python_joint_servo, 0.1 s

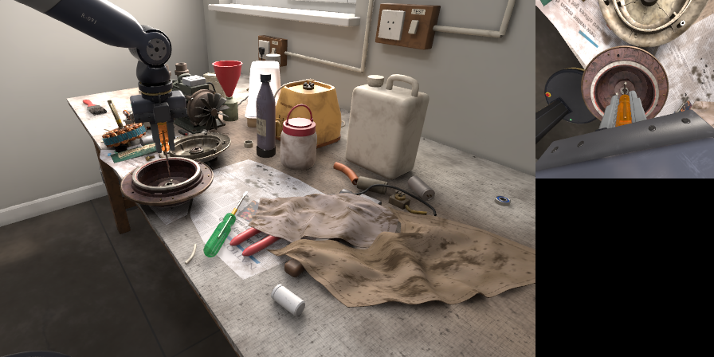R joints -4 49 73 4 56 103, 585 46 128, 1 6 -100, 98 -20 0, 19. Torso joints 505. Base. Camera 356 -702 461, 50 71 -49, 82 -57 0
arm.servo_j([-0.062, 0.863, 1.282, 0.067, 0.983, 1.800])
arm.gripper.move(0.019)
torso.move(0.505)
base.move(0.000, 0.000, 0.000)

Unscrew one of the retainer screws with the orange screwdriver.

arm.servo_j([-0.019, 0.858, 1.318, 0.163, 0.937, 1.699])
arm.gripper.move(0.000)
